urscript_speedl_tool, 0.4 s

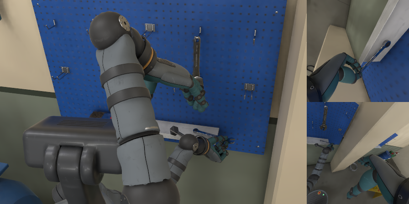R 5 389 564, 0 100 0, 88 0 47, 96, tips 15 -12 123, 21 106 124, 4 106 125, -13 107 122, -28 104 102. L 211 824 983, 78 0 62, 0 -100 0, 0, tips 16 -40 124, 24 -55 125, 6 -55 125, -10 -41 57, -22 -41 51. Camera 842, -3 54 84, 100 6 0

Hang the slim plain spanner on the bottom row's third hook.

speedl(in_tool([0.001, 0.001, 0.000, 0.00, 0.00, 0.00]), a=5) # right
rq_move(0) # right
set_thumb([0.000, 0.000, 0.000]) # right
set_index([0.000, 0.000, 0.000]) # right
set_middle([0.000, 0.000, 0.000]) # right
set_ring([0.000, 0.000, 0.000]) # right
set_little([0.000, 0.000, 0.000]) # right
speedl(in_tool([-0.005, 0.085, -0.017, 0.00, 0.00, 0.00]), a=5) # left
rq_move(255) # left
set_thumb([0.000, -0.003, -0.003]) # left
set_index([0.000, 0.004, -0.002]) # left
set_middle([0.000, 0.000, 0.000]) # left
set_ring([0.001, -0.005, -0.003]) # left
set_little([-0.002, -0.004, -0.003]) # left
